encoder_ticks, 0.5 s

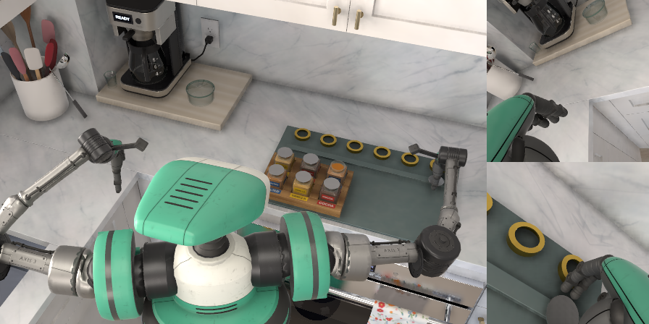R joints -23 80 36 72 76 -56 8, 436 -705 28, 0 1 -100, 87 -49 0, 53, tips 15 13 124, 24 81 125, 7 81 125, -10 40 66, -21 39 60. L joints 111 78 -71 135 85 -92 57, 392 227 222, 0 0 -100, -100 0 0, 96, tips 15 12 123, 21 -106 124, 4 -106 125, -13 -107 122, -28 -104 102. Torso joints 252. Base. Camera -659 -8 1258, 71 -7 -70, -11 -99 -2
1786,2958,2452,2872,2911,1412,2137,53,15,13,124,24,81,125,7,81,125,-10,40,66,-21,39,60,3316,2931,1245,3585,3016,1005,2693,96,15,12,123,21,-106,124,4,-106,125,-13,-107,122,-28,-104,102,252,0,0,2048

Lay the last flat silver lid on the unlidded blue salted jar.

1786,2958,2449,2872,2912,1416,2137,42,15,18,124,24,76,125,7,76,125,-10,40,66,-21,39,60,3316,2931,1245,3585,3016,1005,2693,96,15,12,123,21,-106,124,4,-106,125,-13,-107,122,-28,-104,102,252,0,0,2048
